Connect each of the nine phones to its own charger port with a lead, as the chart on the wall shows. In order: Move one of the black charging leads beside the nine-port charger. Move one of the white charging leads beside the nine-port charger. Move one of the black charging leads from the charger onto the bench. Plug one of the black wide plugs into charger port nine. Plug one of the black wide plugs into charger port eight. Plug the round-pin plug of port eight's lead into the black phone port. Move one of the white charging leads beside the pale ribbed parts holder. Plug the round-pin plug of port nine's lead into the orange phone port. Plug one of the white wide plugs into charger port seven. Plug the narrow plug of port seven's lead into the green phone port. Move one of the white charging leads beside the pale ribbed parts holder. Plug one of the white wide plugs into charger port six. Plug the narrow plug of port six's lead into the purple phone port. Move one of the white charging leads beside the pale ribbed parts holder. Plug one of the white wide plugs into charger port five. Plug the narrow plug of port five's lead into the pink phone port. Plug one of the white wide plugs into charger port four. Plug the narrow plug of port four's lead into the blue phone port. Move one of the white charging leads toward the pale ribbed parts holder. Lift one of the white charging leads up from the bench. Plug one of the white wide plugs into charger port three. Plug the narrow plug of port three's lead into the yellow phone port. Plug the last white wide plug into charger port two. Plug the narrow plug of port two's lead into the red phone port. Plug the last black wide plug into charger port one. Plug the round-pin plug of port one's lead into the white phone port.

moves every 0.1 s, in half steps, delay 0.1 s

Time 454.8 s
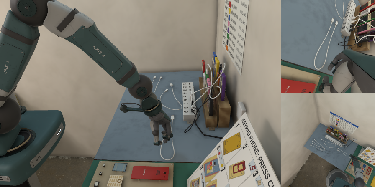C528 R509634402500588453561537570010t518529606i517566608m506544574e436511397

R483472495527562487500
R481472494529560488500
R480472496531558489500
R482474497531558489500
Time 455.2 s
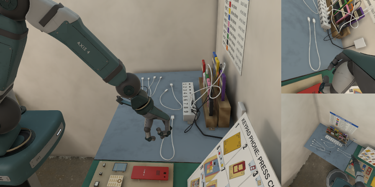C528 R505628402492596473588519542010t518529606i517565608m506544574e428506395

R482474497533558488500
R480474496533556488500
R480472496535556488500
R480472496538554487500
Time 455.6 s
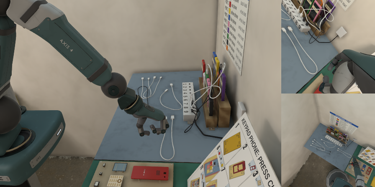C528 R501623403495600500600505506010t518529606i517565608m506544574e419502393

R480474496538552487500
R482478497535546488500
R486482497530538491500
R490486498524528495500
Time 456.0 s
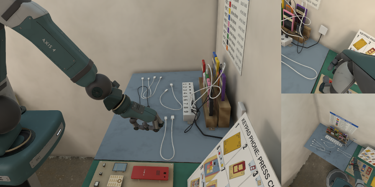C528 R497618403508596525596499471010t518529606i517565608m506544574e411500392

R494492500514516497500
hold
hold
hold
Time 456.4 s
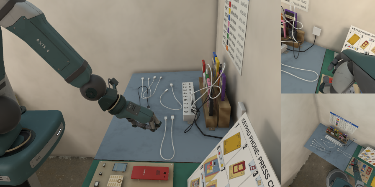C528 R497616403513594532592500462010t518529606i517565608m506544574e408499392

B498500497
B493500488
B485500475
R499498497 B477501462
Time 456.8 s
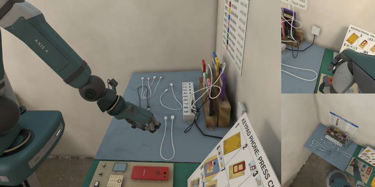C528 R495616401513594532592500460010t518529606i517565608m506544574e407499392

R497498497 B469501450
B463502440
R498500499 B458503432
B454503425
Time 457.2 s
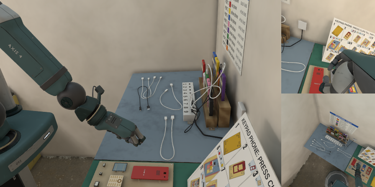C528 R482616386518594529585500447010t518529606i517565608m506544574e394499390

R501500498500500500500 B451503422
B450504419
B451504419
B453504424
